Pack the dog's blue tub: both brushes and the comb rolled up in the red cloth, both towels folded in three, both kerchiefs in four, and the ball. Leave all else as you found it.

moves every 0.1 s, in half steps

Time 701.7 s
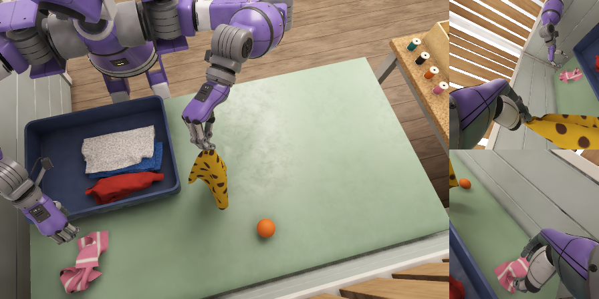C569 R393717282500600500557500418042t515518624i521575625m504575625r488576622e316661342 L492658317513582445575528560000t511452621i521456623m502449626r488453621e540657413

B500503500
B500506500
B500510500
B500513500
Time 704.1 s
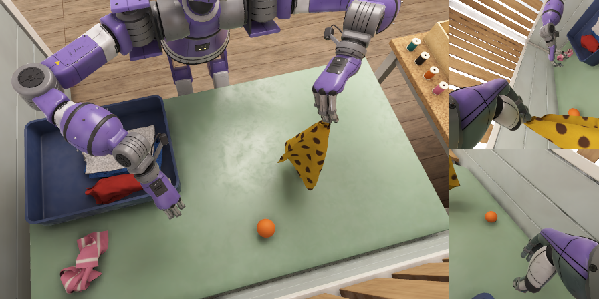C569 R467717298500600500557500418042t515518624i521575625m504575625r488576622e387661357 L566659334513582444574529560000t511452621i521456623m502449626r488453621e611657430

B500528500
B501526500
B501523500
B500521500
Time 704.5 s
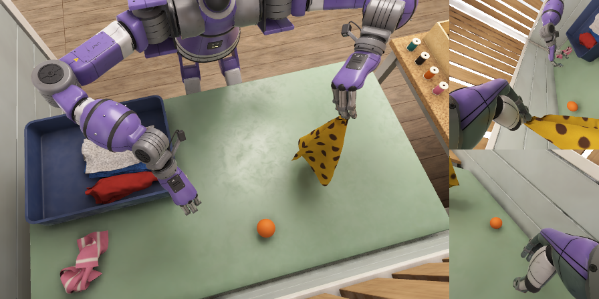C569 R478717300500600500557500418042t515518624i521575625m504575625r488576622e399661359 L576659336513582444574529560000t511452621i521456623m502449626r488453621e623657432

B500517500
B500514501
B500510501
B500506500
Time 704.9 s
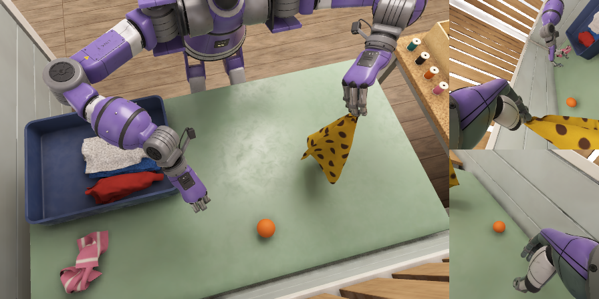C569 R483717301500600500557500418042t515518624i521575625m504575625r488576622e405661361 L582659337513582444574529560000t511452621i521456623m502449626r488453621e629657434

B500503500
hold
hold
hold
